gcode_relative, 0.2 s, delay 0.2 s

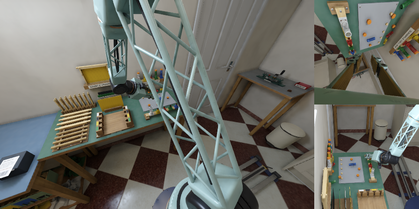R 729 -58 207, 32 -74 -60, 88 -1 48, 38. Camera 58 179 710, 70 -28 -66, -37 -93 0

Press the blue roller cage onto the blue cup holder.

G91 G1 X25.6 Y-26.5 Z-12.0 A11.4 B-1.9 C-12.1 S38.3
